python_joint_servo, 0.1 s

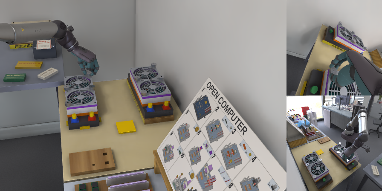R joints -54 40 -25 66 -20 60 72, 595 325 97, 1 1 -100, 89 -46 0, 14, tips 12 32 123, 25 59 125, 6 63 126, -10 43 55, -22 42 51. Torso joints 501. Base. Camera 245 -1001 848, 36 76 -54, 91 -41 2
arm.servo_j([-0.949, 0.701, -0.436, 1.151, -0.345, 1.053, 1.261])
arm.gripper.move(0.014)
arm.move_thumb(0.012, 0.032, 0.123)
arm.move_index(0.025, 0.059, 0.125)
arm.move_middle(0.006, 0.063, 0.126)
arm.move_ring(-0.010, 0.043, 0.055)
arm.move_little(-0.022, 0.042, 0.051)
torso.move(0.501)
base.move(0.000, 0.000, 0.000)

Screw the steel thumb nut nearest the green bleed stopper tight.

arm.servo_j([-0.953, 0.830, -0.496, 0.946, -0.286, 1.346, 1.498])
arm.gripper.move(0.000)
arm.move_thumb(0.026, 0.059, 0.112)
arm.move_index(0.021, 0.044, 0.119)
arm.move_middle(0.005, 0.045, 0.116)
arm.move_ring(-0.010, 0.043, 0.056)
arm.move_little(-0.021, 0.042, 0.051)
